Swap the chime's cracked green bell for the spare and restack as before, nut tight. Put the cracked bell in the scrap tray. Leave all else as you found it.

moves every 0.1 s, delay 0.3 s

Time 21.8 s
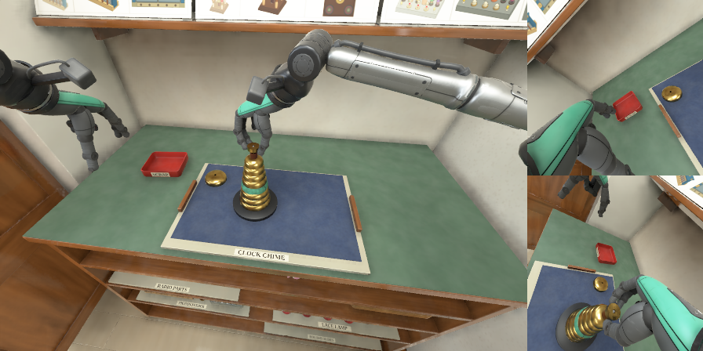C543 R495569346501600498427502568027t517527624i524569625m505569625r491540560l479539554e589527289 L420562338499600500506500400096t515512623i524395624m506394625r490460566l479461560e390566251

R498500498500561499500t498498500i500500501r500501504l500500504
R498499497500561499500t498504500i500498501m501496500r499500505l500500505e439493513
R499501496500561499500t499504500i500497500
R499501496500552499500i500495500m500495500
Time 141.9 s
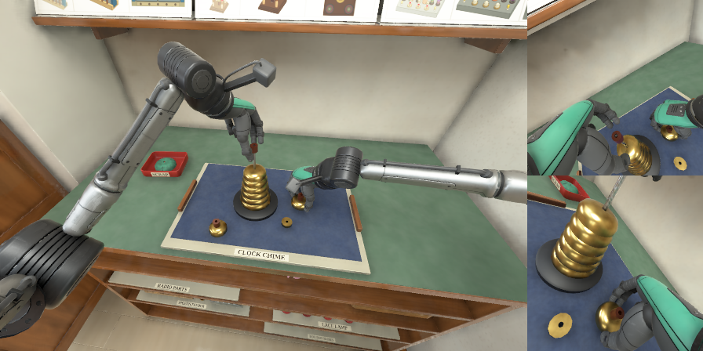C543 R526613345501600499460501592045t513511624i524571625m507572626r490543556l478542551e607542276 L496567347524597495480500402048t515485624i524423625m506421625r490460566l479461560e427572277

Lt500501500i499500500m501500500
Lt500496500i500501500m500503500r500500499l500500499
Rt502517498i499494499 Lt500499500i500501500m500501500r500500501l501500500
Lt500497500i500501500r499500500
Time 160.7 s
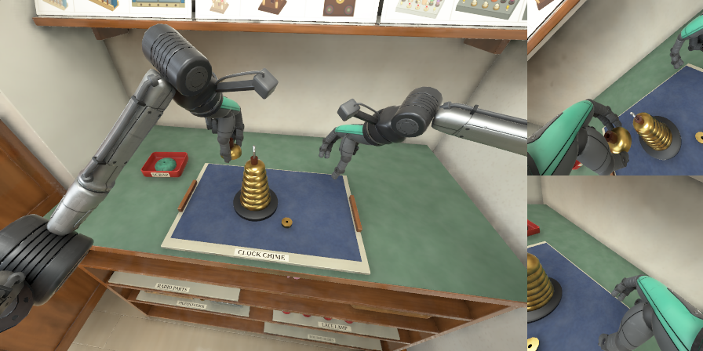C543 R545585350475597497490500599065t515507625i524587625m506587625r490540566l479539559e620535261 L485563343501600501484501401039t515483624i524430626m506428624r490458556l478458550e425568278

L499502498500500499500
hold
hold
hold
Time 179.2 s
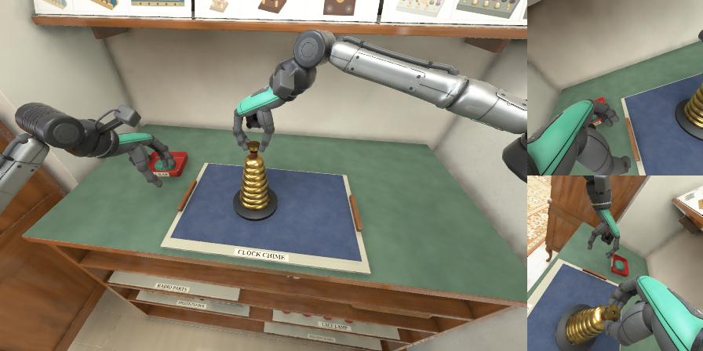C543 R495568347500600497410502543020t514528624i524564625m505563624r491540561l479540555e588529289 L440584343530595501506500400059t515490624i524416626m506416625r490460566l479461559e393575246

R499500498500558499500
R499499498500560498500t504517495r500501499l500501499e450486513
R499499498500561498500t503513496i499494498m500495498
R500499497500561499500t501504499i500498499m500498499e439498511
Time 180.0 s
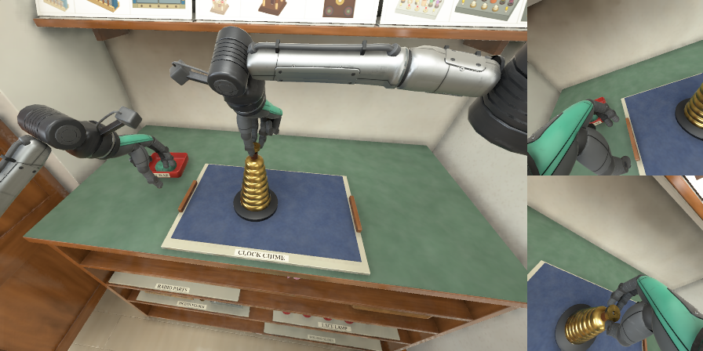C543 R495569347499600498543502590020t513528624i524564625m505564625r490541557l478541552e567516293 L440584344530595501506499400059t515490624i524416626m506416625r490460566l479461559e393576246

R502500498499440500500t500496500i500503500m500503500e546511493
R501501498499439500500
R500501499500439501500t502503500i499497500m501498500r499501508l501499507
R500502498500442501500t502505500i499495500m501496500e524525496
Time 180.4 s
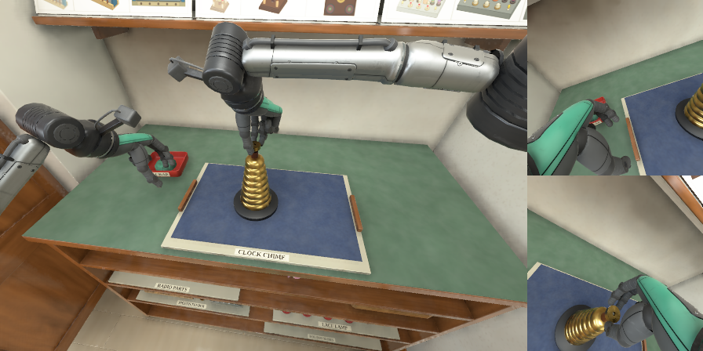C543 R495568347500600499527501596025t513526624i525566625m505566625r491540558l478540553e571516292 L440584343530595501506499400059t515490624i524416626m506416625r490460566l479461559e393575246

R501501499499445501500
R501501499499447502500t501500500i499500500m500501500r500500502l500500502
R500501499499448502500t500506499i500497499m500499499r500500499
R500501498500466502500t501512497i499493498m500495498r500500497l500500497
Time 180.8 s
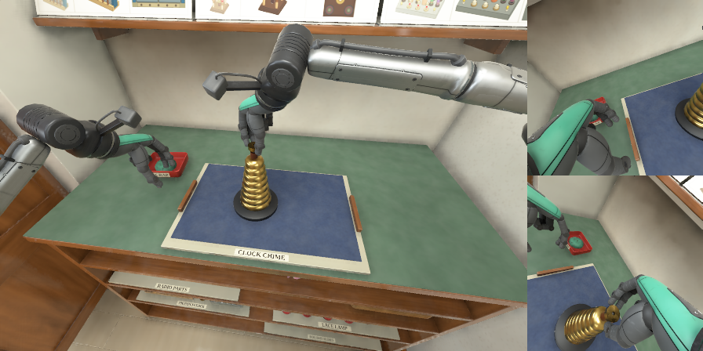C543 R495568346501600498447502585025t515526624i524565625m506566625r490540564l479539558e587522289 L440584344530595501506500400059t515490624i524416626m506416625r490460566l479461559e393576246

R500501498500503501500t501517495i499490497m500492497e493499503
R501501498500536500500t500517495r500500497l501500497
R500500498500551500500t500517495i499491498m500493498r500500497l501501498
R500500498500553500500l501501498
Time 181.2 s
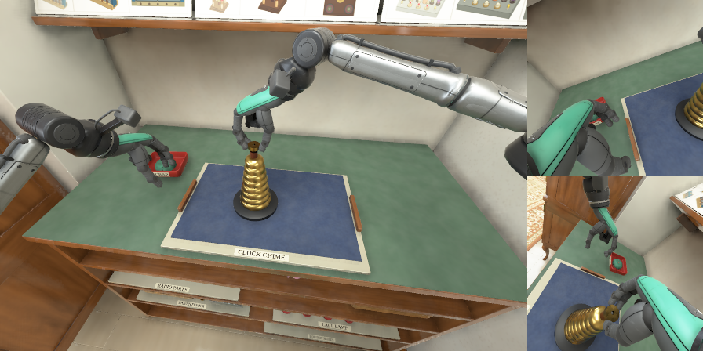C543 R495568347501600499407501536022t516527624i524564625m506565624r490540565l479539559e587530290 L440584343530595501506500400059t515490624i524416626m506416625r490460566l479461559e393575245

R500500498500555500500r500500497l500500498
R500500498500558500500t502517495l500500498e461484512
R500500498500560499500m499492497r500501497l500500498
R500500497500561499500t502514496i498493497m499493497r500500498e444490513
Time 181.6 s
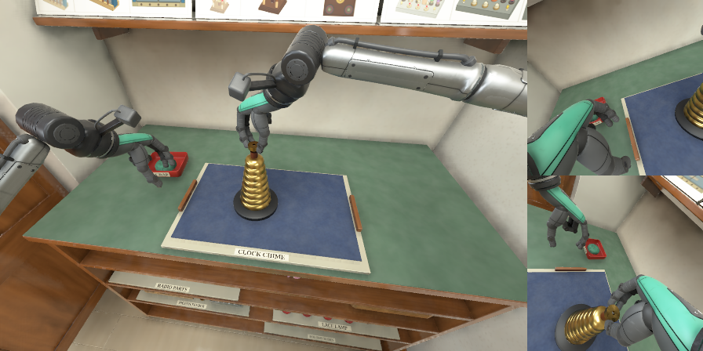C543 R495568347500600498442502581020t514529624i524564625m506565625r490540561l479540555e588522289 L440584344530595501506500400059t515490624i524416626m506416625r490460566l479461559e393575246

R500500497500561499500t501506499i499497499m500497499r500500499
R500500497500558499500t500499500i500501500m501501500r500499502l500500501
R500500497500523499500t500499500m501502500r500500502
R500500497499478500500t500499500i500502500m500502500e512503500
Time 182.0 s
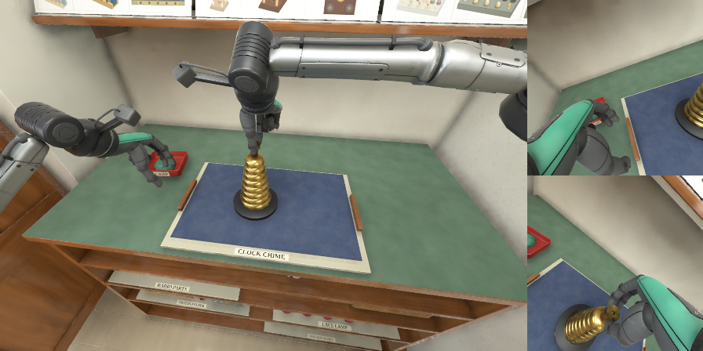C543 R495568346500600498519502598020t514528624i524563625m506564625r490541558l479540553e573515292 L440583343530595501506499400059t515490624i524416626m506416625r490460566l479461559e393575246

R501500498499448501500t500498500i500502500m500502500
R502500498500440501500t500497500i500504500m500503500e546510494
R501501498500439501500t500497500i500503500
R500501499500439501500t501499500i500504500r500500502l500500502
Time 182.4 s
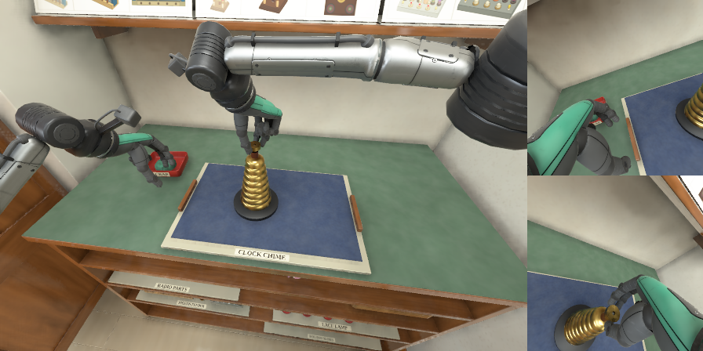C543 R495568346500600498549501587024t514527624i524565625m507567625r490540560l478540554e565514293 L440584343530595501506499400059t515490624i524416626m506416625r490460566l479461559e394575245

R499501499500442501500i500502500e525524496
R500501499500445501500t501500500m500501500l500500503
R500501499499446502500t501505500i499495500m500496500r500500504l501499504
R501502499499447502500r500500504
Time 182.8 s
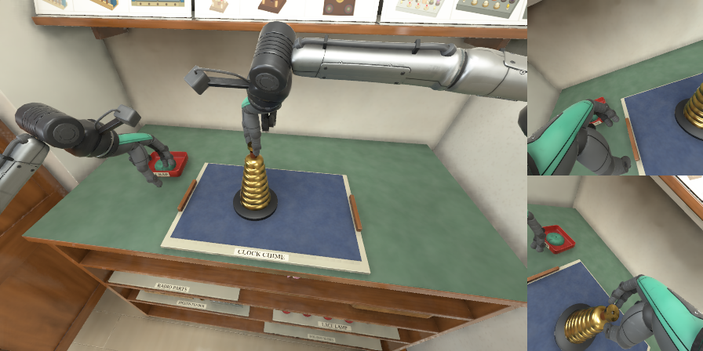C543 R495568346501600498469502595030t514523624i524569625m507569625r490540561l478540554e583518289 L440584343530595501506500400059t515490624i524416626m506416625r490460566l479461559e393575246

R500501499500453502500i500495500
R499501498500471502500t500501500m500495500
Rt499505499i500497499m500499499
R499500497499498501500t500512497i499495498m499496498r500500497l500500498
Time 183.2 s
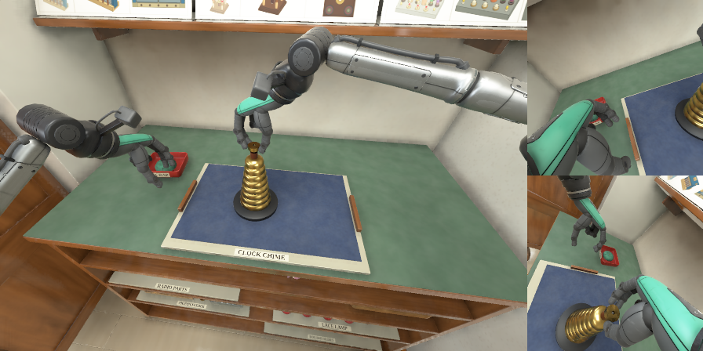C543 R495568347502600498413503549025t515527624i524567626m507567625r490540565l479539559e588527289 L440584344530595501506500400059t515490624i524416626m506416625r490460566l479461559e393576246

R500500498t501514496i499495498l501500497
Ri499495499m500496499r500500497
Rt502515496i499493498m500495498r500500497l501501497
R499499498501515500500t502516495i499492498m500494498r500500497e497494501
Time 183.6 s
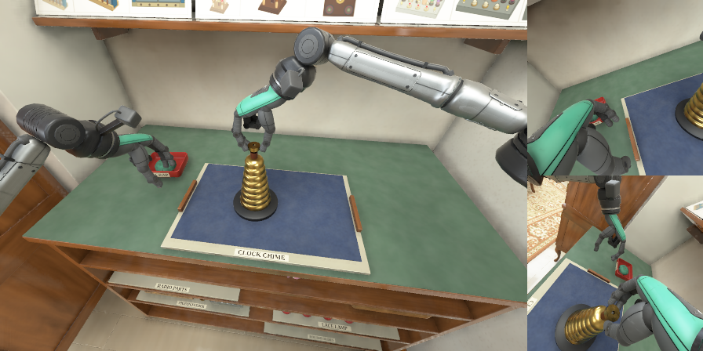C543 R495568347500600498403501525022t515527624i524565625m506565624r490540565l479539559e586531290 L440584344530595501506500400059t515490624i524416626m506416625r490460566l479461559e393576246

R499500498501535499500t502517495i499491498m500493498l500500498
R500499498501548499500t502518495m500494498r500500497l500500498
R500499498500552500500l500500498
R499499498500554500500r500501497l500501498e482479504
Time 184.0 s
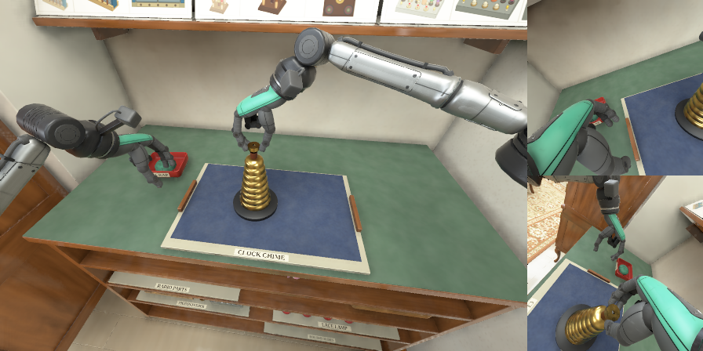C543 R495568347500600498405501531021t515528624i524564625m506564624r490540561l479540555e587530290 L440584344530595501506499400059t515490624i524416626m506416625r490460566l479461559e393575245

R499499498501557500500
R499499498501559499500
R499499498501561499500t504518495r499501499l500501499e447487512
R499499498500561499500t503513496i499494498m500496498r500501499
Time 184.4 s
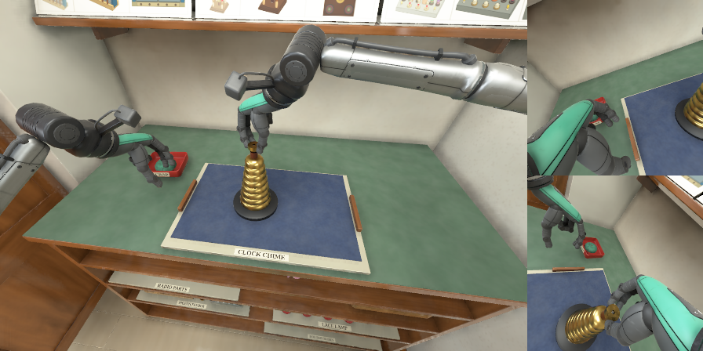C543 R495568346500600497446502584020t514529624i524564625m507564624r490540558l479540553e587520288 L440584343530595501506500400059t515490624i524416626m506416625r490460566l479461559e393575246

R499499498500561498500t501504499i500498499m500499499r500500499
R500499498500551499500t500499500i500501500m500501500r500499501l500499501e444505509
R500499498501510499500t500499500i500502500m500501500r500499501
R501499498500468500500t501498500i500502500m500501500
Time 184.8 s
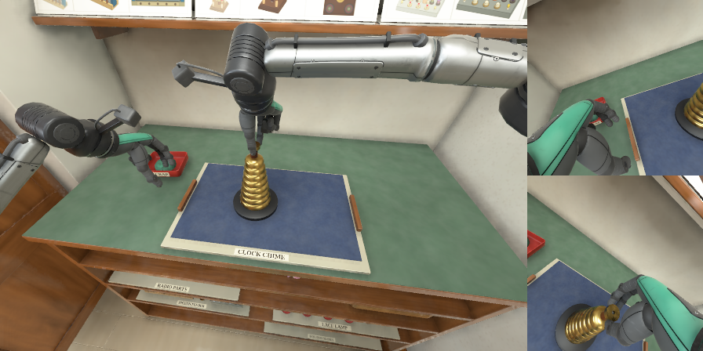C543 R495568346499600498525502597020t514528624i524564625m507564624r490541557l478541552e572513291 L440583343530595501506500400059t515490624i524416626m506416625r490460566l479461559e393575246

R502500498500445500500t500498500i500503500m500501500e543506495
R502501499500441501500t500496500i500504500m500503500
R500501499500440501500t500498500
R500501499500440501500t501504500i499496500m500497500r500500508l501499507e533523495
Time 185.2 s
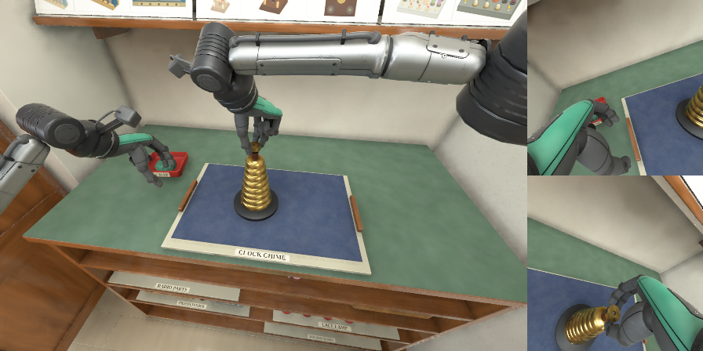C543 R495568346500600498543502590025t514526624i524566625m507566625r490540558l478540553e567513292 L440584344530595501506499400059t515490624i524416626m506416625r490460566l479461559e394575245

R500501499500442501500
R501500499500445502500
R501500499500447502500t501501500i500499500m499500500
R501501499500448502500t500508498i500497499m500497499r500500499l500500499
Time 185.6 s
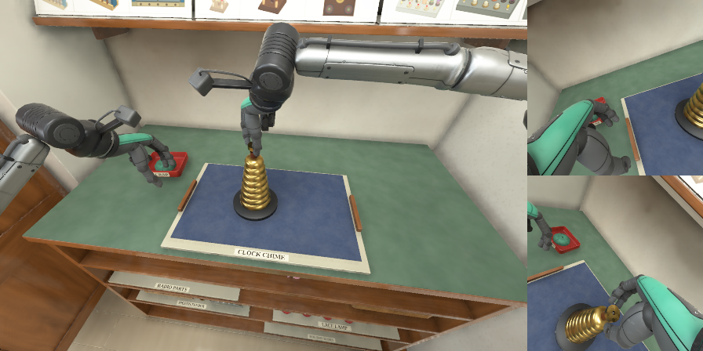C543 R495568346501600497463503593029t514524624i524569625m507568625r490540559l478540554e584518289 L440584343530595501506500400059t515490624i524416626m506416625r490460566l479461559e393575246

R500501499t500515496i499494498m500494498r500500497l500500497
R500501499500507501500t500518494i499491497m500492497e493499503
R500500498500539500500t500517495m499494498r500500497l501500497
R500500497500552500500t501518495i499491498m499494498r500500497l501501498
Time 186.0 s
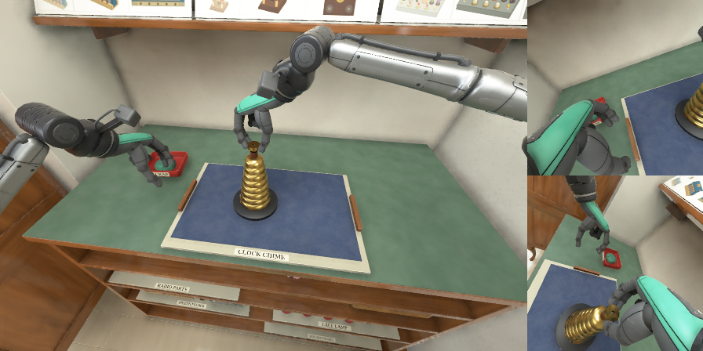C543 R495568347501600498410502544023t516527624i524566626m506565625r490540565l479539559e588527289 L440583343530595501506500400059t515490624i524416626m506416625r490460566l479461559e393575246

R499500498500553500500l501501498
R499500498500555499500t503517495r500500497l500500498e471480508
R499500498500558499500l500500498
R499500498501561499500t504517495r500501497l500500498e449486513
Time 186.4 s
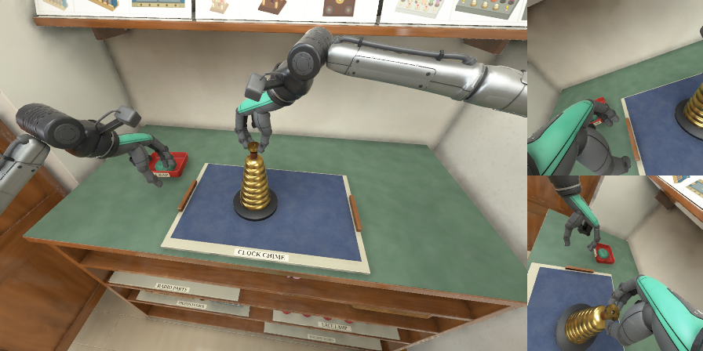C543 R495568347500600498429502570020t513529624i524564625m506564625r490540562l479539556e589522288 L440584344530595501506500400059t515490624i524416626m506416625r490460566l479461559e393576246

R499500498501561499500t503514496i499493498m500495498r500500498
R500500498500561498500t501505499i499497499m500498499r499500500l501500500e437497511
R500500498499556499500t500499500i500501500m500501500r500500502l500500501
R500500498500519499500t500499500i500502500r500500502
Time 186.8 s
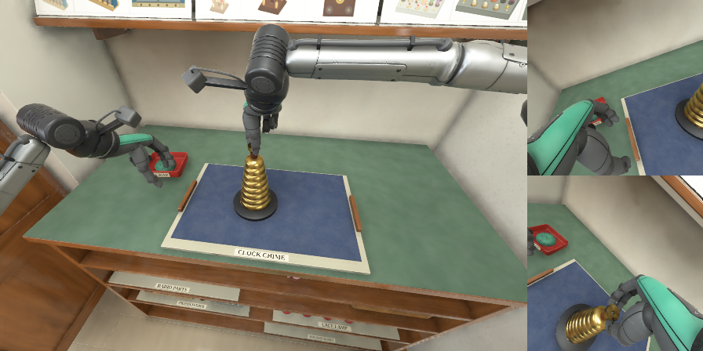C543 R495568346499600498500502600019t513529624i524564625m506563625r491540559l479540553e578514290 L440584344530595501506500400059t515490624i524416626m506416625r490460566l479461559e393576246

R500500498500475499500t501499500i500503500m500502500e515505500
R502500498499447500500t501499500i500503500m500502500
R502500498499440500500t501497500i500504500m500504500e546511494
R501501498500439500500
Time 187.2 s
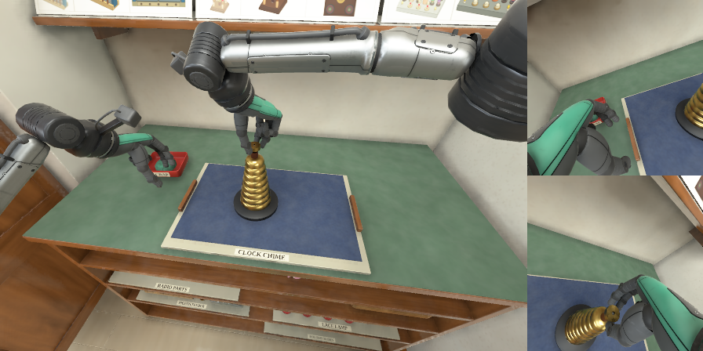C543 R495568346500600499560501580023t512527624i524565625m506565625r491540559l479540554e562512292 L440584343530595501506499400059t515490624i524416626m506416625r490460566l479461559e394575246

R499501499500440501500t500498500m500502500
R500501499500442501500t501499500i500501500m500501500r500500502l500500502e524526498
R501501499500445501500t502501500i500499500m501500500r500500504l500499504
R501501499500447502500t502505500i500495500m501496500r499500506l500499505
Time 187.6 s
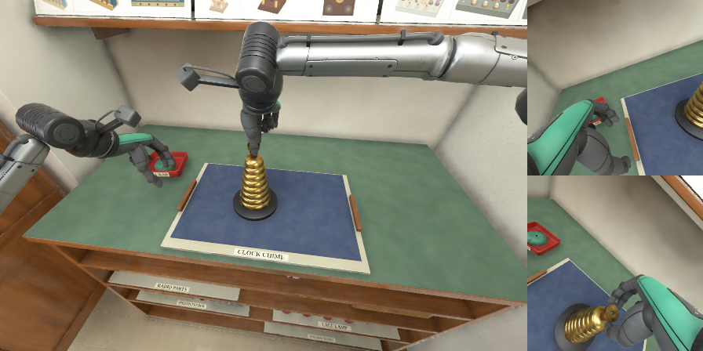C543 R495568346501600498487502599029t513524624i524569625m506569625r491540560l479540554e579514290 L440584343530595501506500400059t515490624i524416626m506416625r490460566l479461559e393575246

R500501499499447502500
R500501499499454502500i500495500m500496500e480534513
R499501498499473502500t500501500i499499500m500496500r500500501
Rt500505499i499497499m500499500
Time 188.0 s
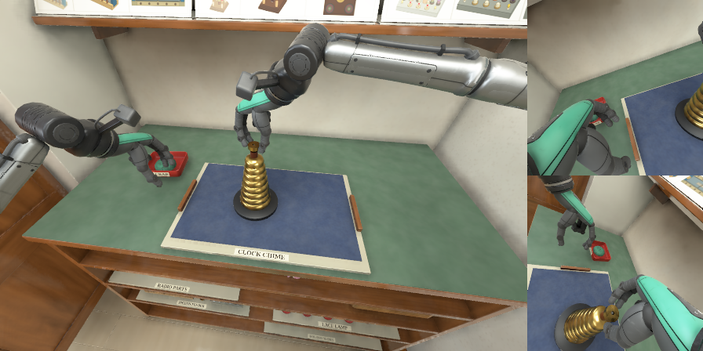C543 R495568347501600499422502562029t515525624i524568625m506569625r490540563l479539557e589523288 L440583343530595501506500400059t515490624i524416626m506416625r490460566l479461559e393575246

R500501497500499500500t501512497i499494498m499496498r500500497l501501498
Rt501519494i499491497m499494497
R500501497500501500500t501517495l501501497
R500501498500517499500t501517495i499490497m500494498r500500497l501500498
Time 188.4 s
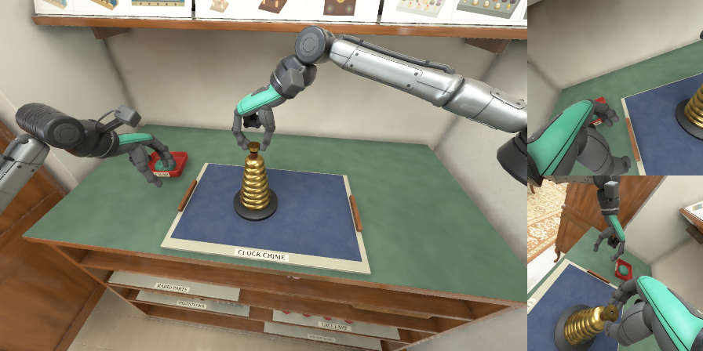C543 R495568347500600498403500525023t515527624i524566626m507564625r490540566l478539559e586530290 L440584343530595501506500400059t515490624i524416626m506416625r490460566l479461559e393575245

R500500498500536499500l500500498
R500500497500549499500r500500497l500500498
R500500497501552500500t504517495r500500497l500500498
R499500498501553500500
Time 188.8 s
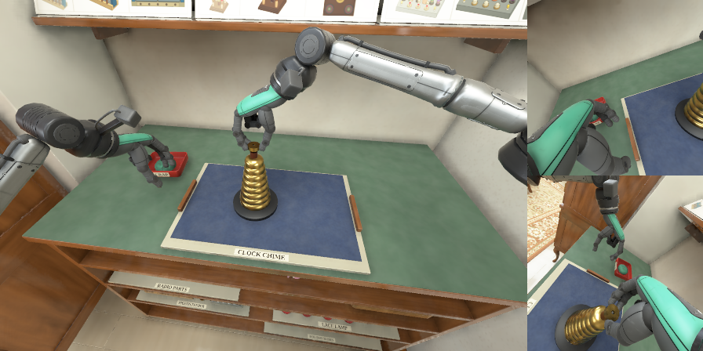C543 R495568347500600498405501532020t514529624i524565625m506563624r490540563l479540556e587530290 L440584343530595501506499400059t515490624i524416626m506416625r490460566l479461559e393575245

R499500498500556499500t506516496m500494498r500501497l500501498e470482509
R499499498500559499500
R499499498500561499500
R499500498500561499500t503511497i498494499m500496499l500500499e441493513
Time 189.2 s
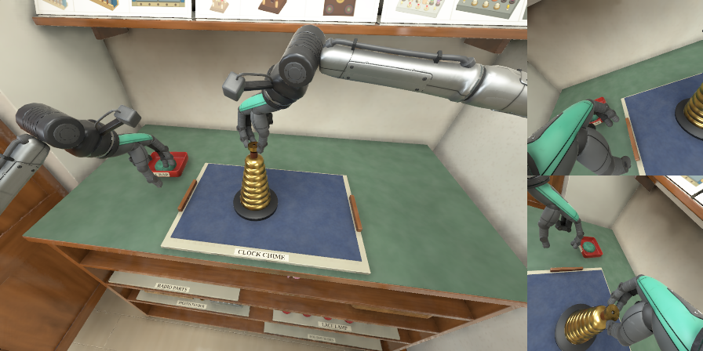C543 R495568347500600498448502585019t512529624i525564625m506563624r490540559l479540554e587522289 L440584344530595501506500400059t515490624i524416626m506416625r490460566l479461559e393575246

R499500497500561499500t501503499i500499500m500499500r500500501l500499500
R499499497500547498500t500500499i500501500m500501500l500500501
R499501497500505499500t500499500i501502500m500502500l500500501
R500502498499465500500t501499500i500502500m500502500e525503498
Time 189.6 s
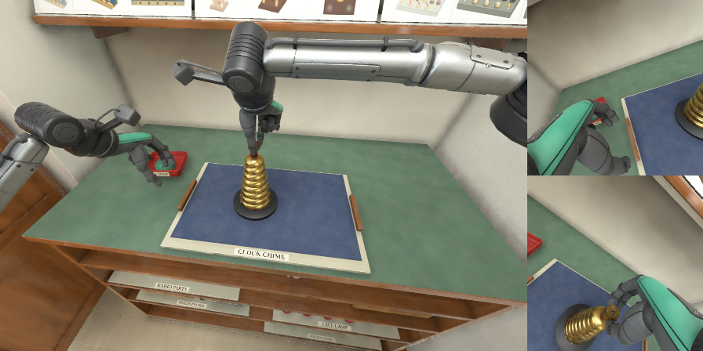C543 R495568346499600498527503596019t513529624i524564625m506562624r490541557l478541552e571515292 L440583343530595501506500400059t515490624i524416626m506416625r490460566l479461559e393575246

R502502497499444500500t501498500i500503500m500502499
R502500497500440500500t500497500m500503499
R501501498500439501500t500497500e542521493
R500501499500440501500t502503501i499496500m500497501r500499508l501498507
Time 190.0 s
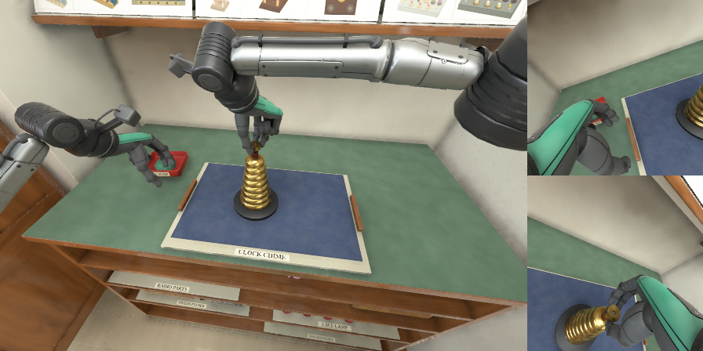C543 R495568346500600498542502591024t512527624i525566625m506566625r490541558l478541553e567515293 L440584343530595501506499400059t515490624i524416626m506416625r490460566l479461559e393575245

R500501500500443501500m500497501
R501501499500446502500t502505500i499495500e507524502
R501501499499447502500t501501500i499499500m501500500
R500501499499448502500t500508498i499497499m500497499r500500499l500501499
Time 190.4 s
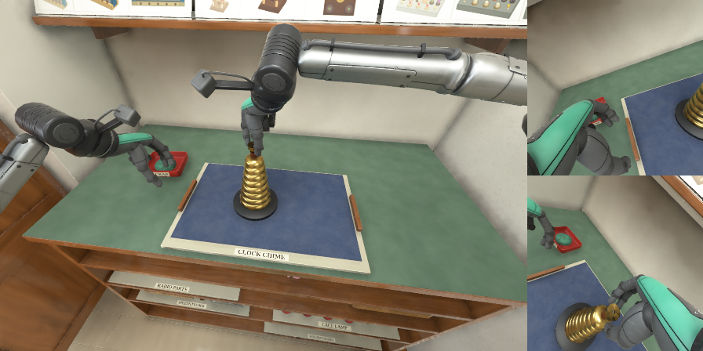C543 R495568346501600498461503592028t513524624i525568625m506568624r490541560l478540554e585520289 L440583343530595501506500400059t515490624i524416626m506416625r490460566l479461559e393575246

R499501498499472502500t501514496i499492498m500494498r500500497l501500497
R500501497500511501500t501517495i499489497m499492497
R501500497500541500500r500500497l501500497e500485498
R500500496500552500500t502518495i498489497m500493498r500500497l501500497
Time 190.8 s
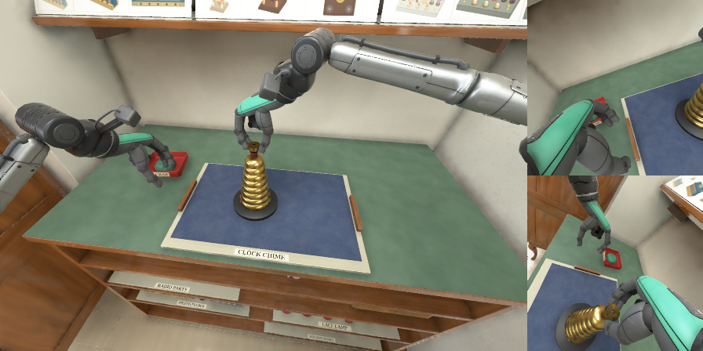C543 R495568347501600498409502542023t515528624i524567626m506566625r490540566l479539560e588528289 L440584343530595501506500400059t515490624i524416626m506416625r490460566l479461559e393575246

R500499497500554499500t503517495i498489497
R499500498500556499500m500493497r500500497l500500498e470481509
R499500498500559499500t504516495m500492497r500500497l500500498
R499499497501561499500
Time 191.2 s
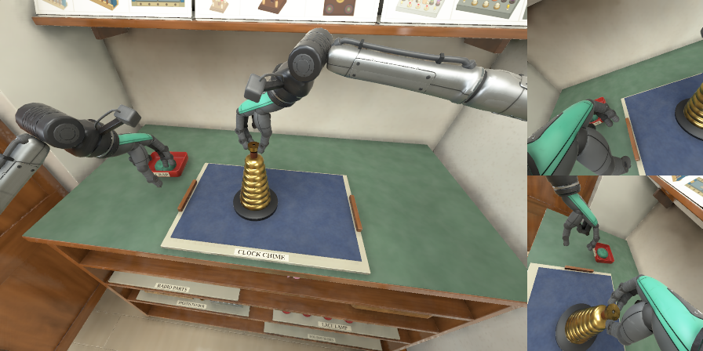C543 R495569346500600498430502572019t513530624i524565625m506564625r490540562l479539556e589523288 L440584344530595501506500400059t515490624i524416626m506416625r490460566l479461559e393575246

R500499497501561499500t503513497i499492498m500495498e442493514
R500499497500561499500t501504499i500497499m500498499r500500501
R500499497500553499500t500499500i500501500m500501500l500500501e443501508
R500500497500515499500t500499500 L500501498
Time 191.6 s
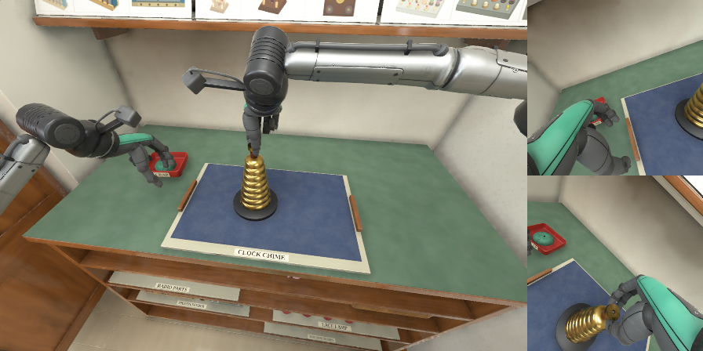C543 R495569346499600498502502600019t513530624i524565626m506563625r490540559l479539553e578516291 L440584344530595501506500400059t515490624i524416626m506416625r490460566l479461559e393575246

R500500498500472499500t500499500i499502500m500502500
R501500499499446500500t500498500i500502500m500502500e542508496
R501500498499440500500t500496500i500504500m500504500r500500501l500500501
R500500498500439501500t502495500m500505500r500500502l500500502
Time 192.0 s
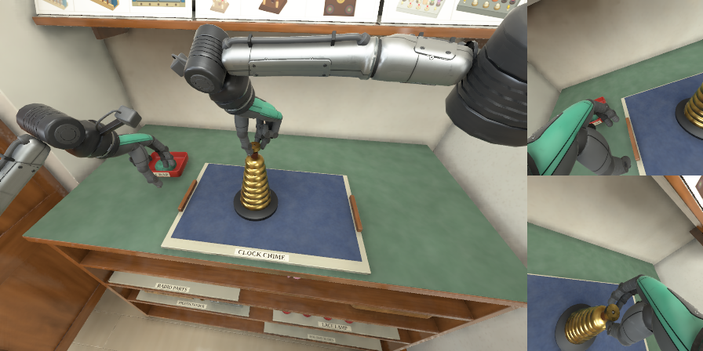C543 R496569346500600499559501581022t512528624i524566626m506565625r491539560l479539554e562514293 L440584343530595501506499400059t515490624i524416626m506416625r490460566l479461559e393575245

R500501499500440501500t502497500m500503500e534522494
R501501500500443501500t502499500r500500502
R501500500500446501500t501502500i500498500m500499500r499501504l500500504
R501501499500447502500t501506500i500494500m500495500
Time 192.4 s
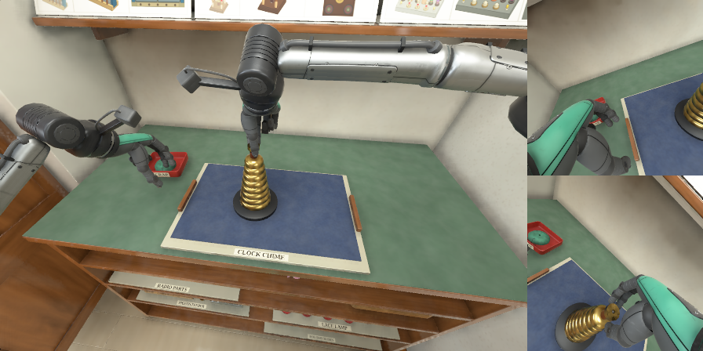C543 R495569346501600497485503599030t513524624i524570626m506569625r491539561l479539555e580517290 L440584344530595501506500400059t515490624i524416626m506416625r490460566l479461559e393576246

R500501499499447502500
R500501499499456502500i500494500m500495500
R499501498499475502500i499497499m500498500
R500501497t500506498i499495498m500498499l501500499
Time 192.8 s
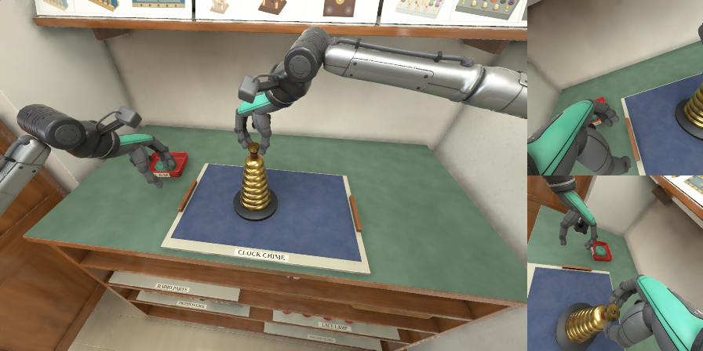C543 R495569346502600498420502561029t515525624i524569626m506569625r490540565l478539559e589525288 L440584344530595501506500400059t515490624i524416626m506416625r490460566l479461559e393576246

Rt501514496i498493498m500496498r500500497l501500497
Rt501519494i499490497m500493497
R500500498500502500500e491499504
R500500498500518499500i499490497m500492497r500500497l501501497
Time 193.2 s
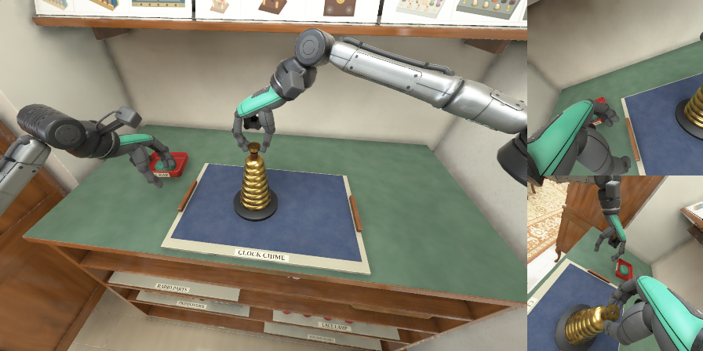C543 R495569347500600498403500525023t515528624i524566626m506565625r490540566l478539559e586531290 L440584344530595501506499400059t515490624i524416626m506416625r490460566l479461559e393576245

R500500498500538499500
R500499498501550499500r500500497
R500500498501552500500t503517495r500501497l500500498
R500500498501554500500e479479505
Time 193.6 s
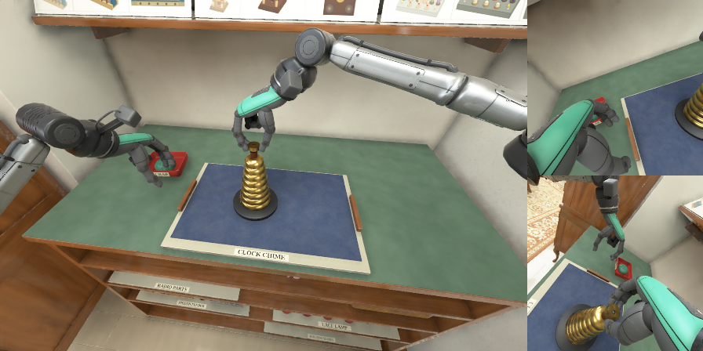C543 R495568346500600497406501533020t514530624i525565625m506565625r490540562l479539556e587528289 L440584343530595501506499400059t515490624i524416626m506416625r490460566l479461559e393575245

R500499498500557500500r500501497l500500498
R500499498500559499500
R500500498500560499500e447489513
R500499497500561499500t502510498i499494499m500496499
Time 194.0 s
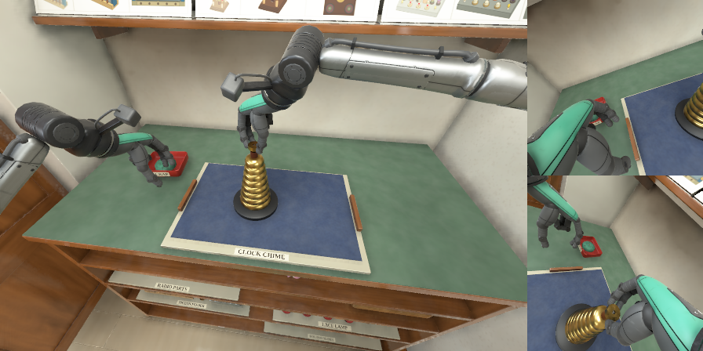C543 R495569346500600498449502586020t514530624i525564625m506565625r490541559l479540553e587519288 L440584343530595501506500400059t515490624i524416626m506416625r490460566l479461559e393575246

R500499497500561499500t500502500i500499500m500499500r500500501
R500499497500544499500t500499500i500501500m500501500l500500501e452506507
R501500498500501500500t500499500i500502500m500502500
R501501498499462500500t501499500i500502500m500502500e528504498
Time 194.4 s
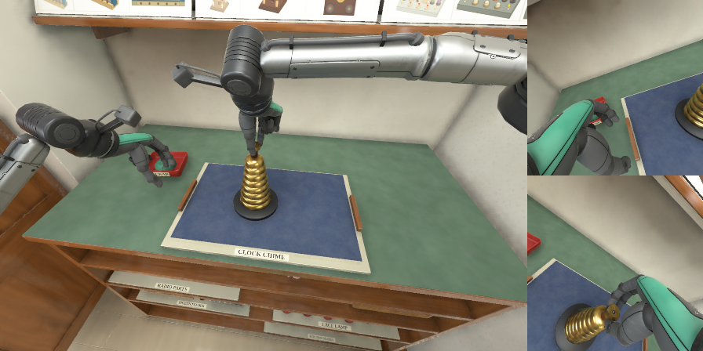C543 R496568346500600498529502596020t515529624i525565625m506565625r490541557l479540552e571512291 L440584343530595501506499400059t515490624i524416626m506416625r490460566l479461559e393575246

R502501498499443501500t500498500i500503500m500503500
R501501498500439501500t500497500e546514494
R501502499500438501500t500497499
R500501499500440501500t500505500i499494500m500495500r500499508l501499507
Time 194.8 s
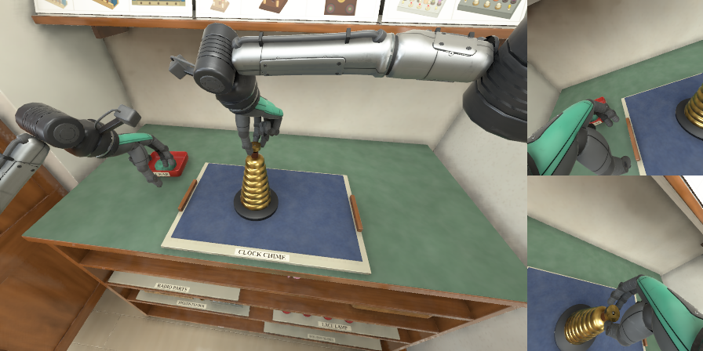C543 R496569346500600498541502591025t515527624i525566626m506567625r490541558l478540553e567513292 L440584343530595501506499400059t515490624i524416626m506416625r490460566l479461559e393575246

R500500499500443501500t500505500m500495500e520525498
R500501498500445502500t500504500
R500501498500447502500t500502499i499497499m500500499
R500502498499448502500t501509498i498493498m500497499r500500498l500500498
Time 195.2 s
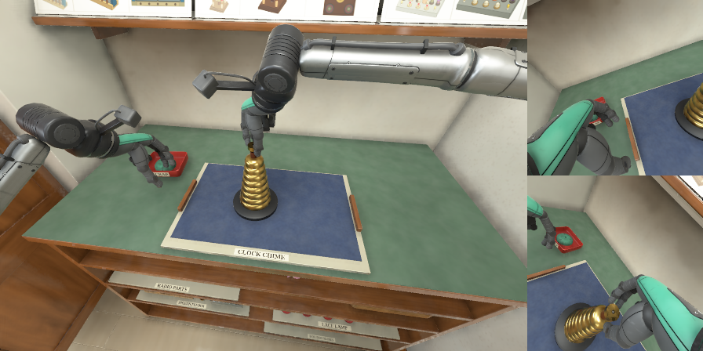C543 R495569346501600498460503592028t515525624i525568626m506568625r490541560l479540554e585518288 L440584343530595501506500400059t515490624i524416626m506416625r490460566l479461559e393575246

R500501498499475502500t501515496i498490497m500494498r500500497
R500501498500514501500t501517495i498488496m499492497l501500497e495496502
R500500497500543500500t501518495i498488497r500500497l501501497
R500500497501552500500t502516496i498489497m500494498r500500497
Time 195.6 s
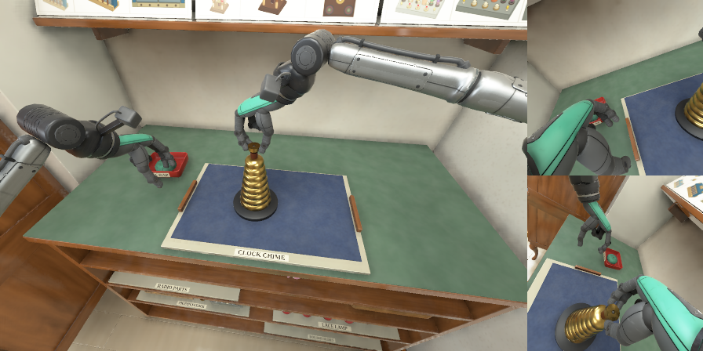C543 R495569347502600498409502541022t515528624i524566626m506565625r490540566l479539560e588527289 L440584344530595501506500400059t515490624i524416626m506416625r490460566l479461559e393576246

R500500498500554500500t504517495i498488497m500493498l500500498
R500500498500556500500r500500497l500500498e469481509
R500500498500559499500l500500498
R500500497501560499500r500501497l500501498e447486513
